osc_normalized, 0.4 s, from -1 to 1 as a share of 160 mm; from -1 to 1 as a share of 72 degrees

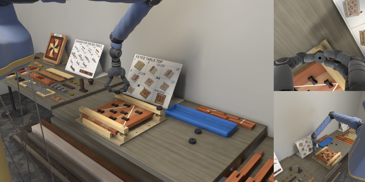R 659 -355 91, 1 0 -100, 42 -91 0, 24, tips 0 -24 157, 15 22 157, -15 24 159. Base. Camera -776 -992 724, 88 31 -37, 32 -95 -2

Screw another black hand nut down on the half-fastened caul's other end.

[-0.002, 0.000, -0.002, 0.003, 0.004, -0.535, 0.88, 0.000, 0.000, 0.000, 0.000, -0.007, -0.005, 0.000, 0.000, 0.000, 0.000, 0.000, 0.000]
